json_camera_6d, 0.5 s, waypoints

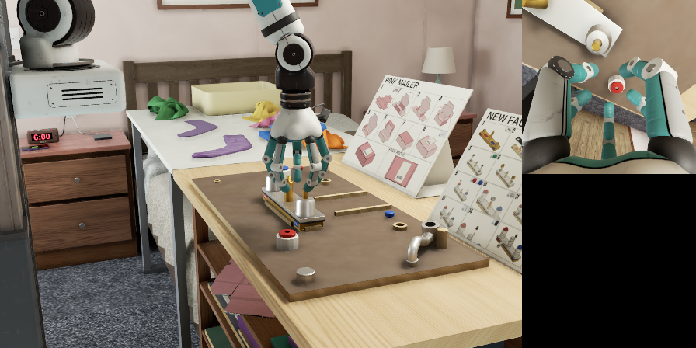R 72 13 1193, 3 96 26, -8 27 -96, 56, tips 0 -36 147, 34 -11 146, 21 28 146, -21 29 147, -34 -11 147. Base. Camera 457, -2 -97 -26
{"arm": {"position": [0.072, 0.013, 1.193], "rotation": [0.997, -0.008, -0.081, -0.076, 0.265, -0.961], "gripper": 0.056, "thumb": [0.000, -0.036, 0.147], "index": [0.034, -0.011, 0.146], "middle": [0.021, 0.028, 0.146], "ring": [-0.021, 0.029, 0.147], "little": [-0.034, -0.011, 0.147]}, "base": [0.000, 0.000, 0.000]}

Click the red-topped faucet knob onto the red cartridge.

{"arm": {"position": [0.051, 0.087, 1.153], "rotation": [0.997, -0.003, -0.071, -0.068, 0.258, -0.964], "gripper": 0.056, "thumb": [0.000, -0.036, 0.147], "index": [0.034, -0.011, 0.146], "middle": [0.022, 0.029, 0.146], "ring": [-0.022, 0.029, 0.147], "little": [-0.033, -0.011, 0.147]}, "base": [0.000, 0.000, 0.000]}
